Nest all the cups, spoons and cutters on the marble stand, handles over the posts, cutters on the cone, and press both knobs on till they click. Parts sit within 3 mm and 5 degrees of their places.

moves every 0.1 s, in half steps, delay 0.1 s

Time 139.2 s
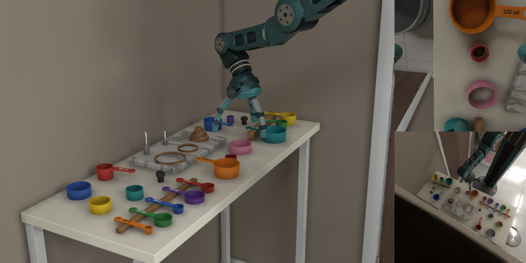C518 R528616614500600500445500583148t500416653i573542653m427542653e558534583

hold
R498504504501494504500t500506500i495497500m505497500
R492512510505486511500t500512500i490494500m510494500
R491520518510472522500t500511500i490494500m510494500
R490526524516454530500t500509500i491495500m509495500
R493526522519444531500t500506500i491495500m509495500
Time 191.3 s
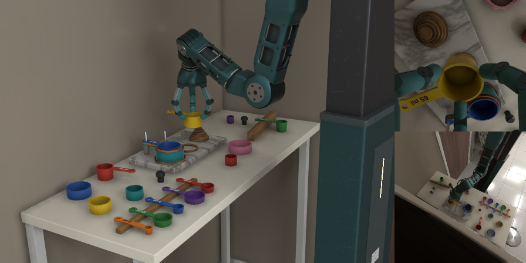C518 R489614641500600501500501400054t500465652i531518652m469518652e539583589

R427502402498496501500
R436506411497496499500
R455518439
R477528470
R493520490
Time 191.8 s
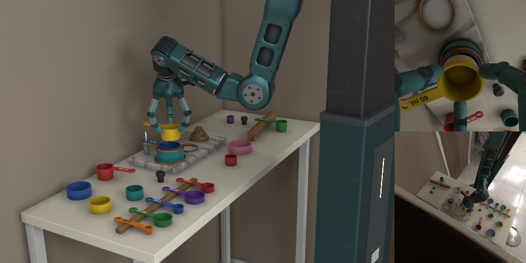C518 R474617620500600500503500400054t500465652i531518652m469518652e533582584

hold
R500500500
hold
R498502501
R498510501
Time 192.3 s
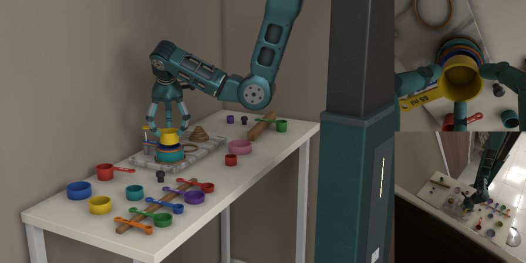C518 R473619619500600500503500400054t500465652i531518652m469518652e534582584

R500518500
R500526500
R500528500
R500526500
R500522500
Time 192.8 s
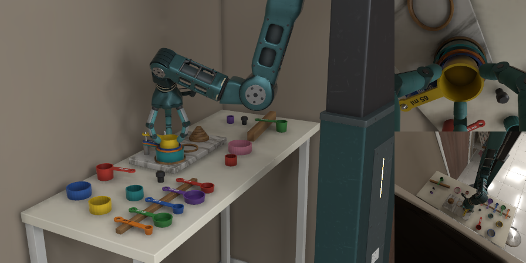C518 R473625619500600499503499400054t500465652i531518652m469518652e535583583

R501514502500498500500
hold
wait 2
Rt500504499i495497499m505497499
Rt500500501i499500500m501500500
Rt500499500i501500500m499500500
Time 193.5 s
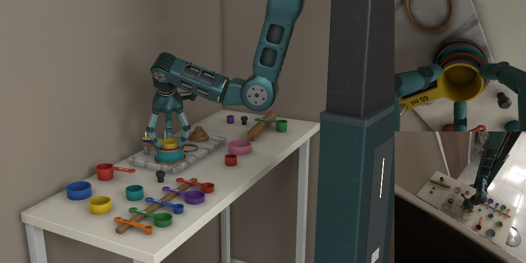C518 R473627619500600499504499400054t500465652i531518652m469518652e535583583

Rt500498500i501501500m499501500
Ri502501500m498501500
Rt500497500i502501500m498501500
Rt500495500i504502500m496502500
hold
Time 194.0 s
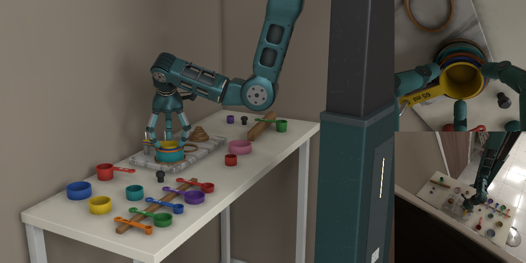C518 R473627619500600500504499400060t500462652i533519652m467519652e536583583

hold
hold
R500492500
R500476500
R492456496
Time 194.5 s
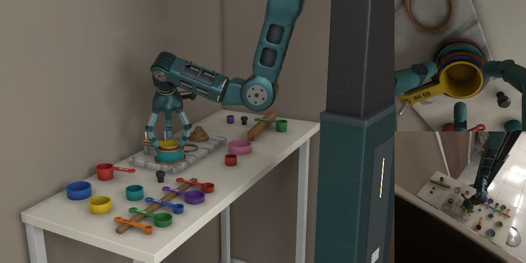C518 R473626619500600499504499400067t500458652i536521652m464521652e535583583

R480438489
R454440479503502493500t500494500i505503500m495503500
R423460463509508484500t500489500i510506500m490506500
R406484453512514479500t500485500i514508500m486508500
R405502451514514478500t500484500i515508500m486508500
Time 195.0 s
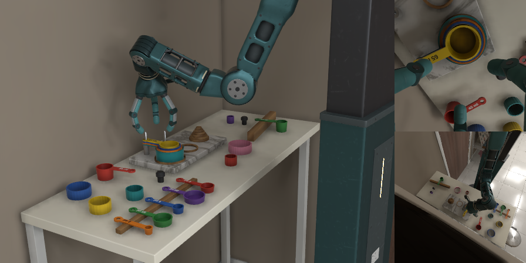C518 R461613613507600504500504400082t500450653i543525652m457525653e522579584

R416516456511510480500m490506500
R436538467506506488500
R457556476
R479556488
R493542497
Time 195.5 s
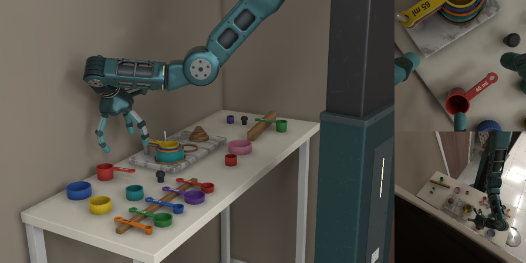C518 R444622604520597510494511401110t500437653i555532652m445532653e498564579

R499522498498500501500
hold
hold
hold
R501500502
hold
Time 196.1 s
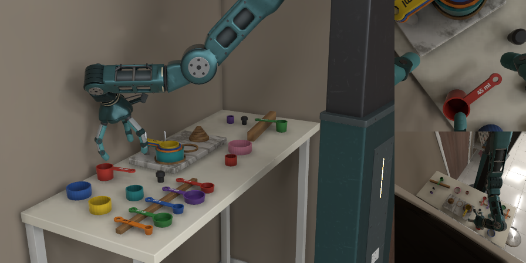C518 R443626604519598509494511401110t500437653i555532652m445532653e496563579

hold
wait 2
R500510500
R500520500
R500524500
R499524498
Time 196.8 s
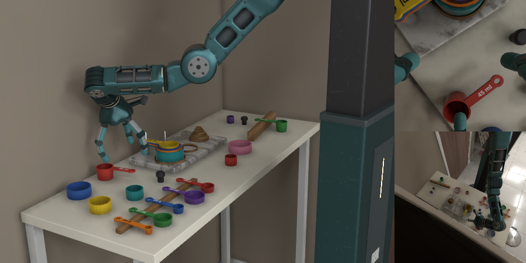C518 R443628604519598509494511401110t500437653i555532652m445532653e496563579

R497526499
R500524500
R508518497
R515510494
R520504491
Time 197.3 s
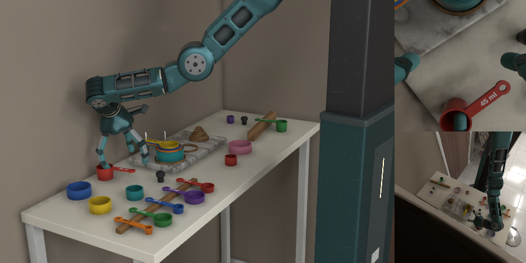C518 R444634604519598509494511401110t500437653i555532652m445532653e495561579

R523502491
R525502490
R525500490
R523500491
R521498492
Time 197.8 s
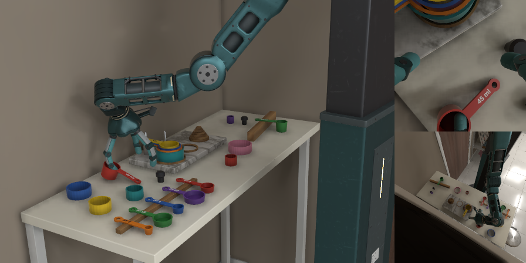C518 R450635601519598509494511401110t500437653i555532652m445532653e502568578

R514486495
R503474498
R497468499
R497470502
R498482501
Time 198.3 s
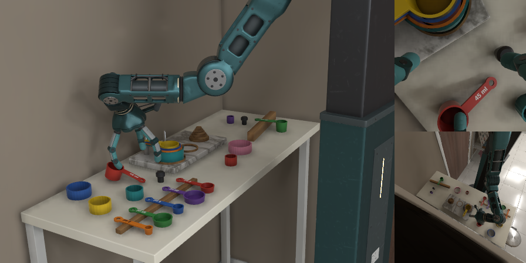C518 R452630600519598509494511401110t500437653i555532652m445532653e506570577

R500494500
hold
Rt500504500i498499500m502499500
Rt500510500i493496500m507496500
Rt500513500i490494500m510494500
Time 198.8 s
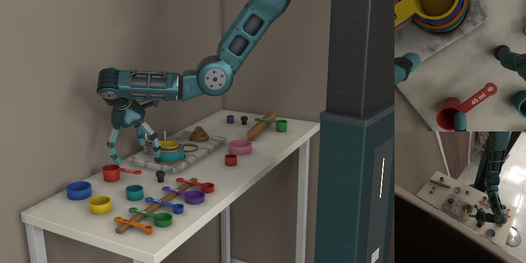C518 R452628600519598509494511401107t500439653i554531652m446531653e506570577

Rt500509500i490494500m510494500
Ri490494500m510494500
Rt500502500i490494500m510494500
Rt500505500i490494500m510494500
Rt500511500i496497500m505497500
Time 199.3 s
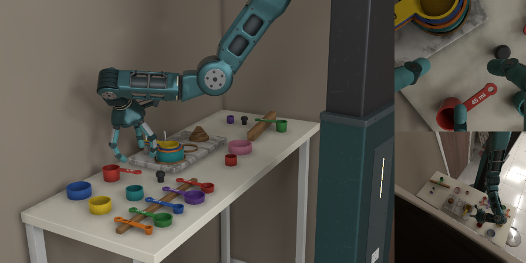C518 R452628600519598509494511401076t500451653i538522652m462522653e506570577

Rt500511500i496498500m504498500
Rt500503499i495497499m506497499
Rt500501500i498499500m502499500
Rt500503499i498499499m503498499
Rt500508499i494497498m506497498
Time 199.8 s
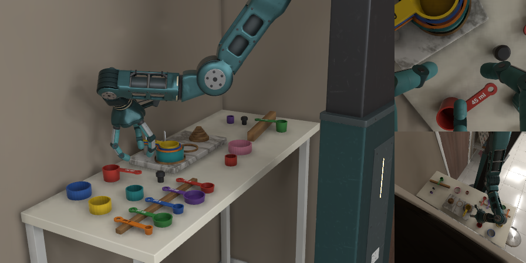C518 R452628600519598509494511401059t500460652i532519652m468518652e506570577

Rt500500501i499500500m499500500
Rt500499501i502501501
hold
hold
R497490499499506503500
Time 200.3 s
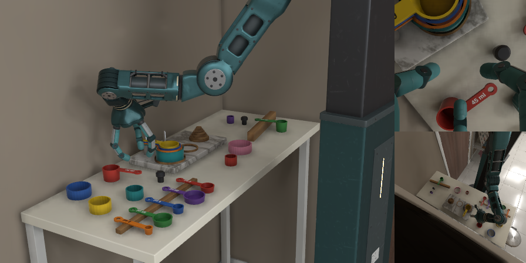C518 R452628600519598509494511401057t500463653i532518652m468518652e506570577

R488480496497514507500
R467484491495528513500
R450494484494540519500
R439502479493546522500
R439506479496544522500
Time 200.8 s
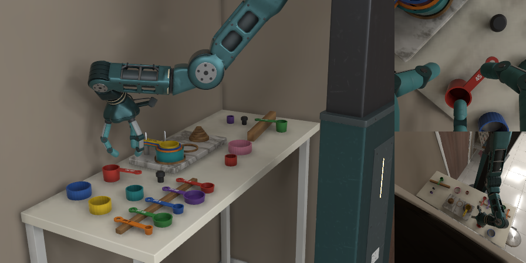C518 R444625597509600502470505405058t500463653i532519652m468519652e500566578

R458516485499530516500
R480522492500514507500
R493516497499504503500
hold
hold
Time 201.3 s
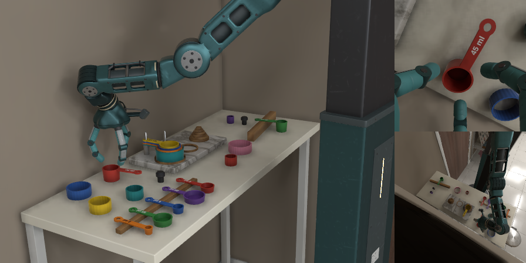C518 R436629594500600500452500412058t500463653i532519652m468519652e492559578

R492490503500502500500
R486478505
R483470504500502500500
R485474503500502500500
R491482501
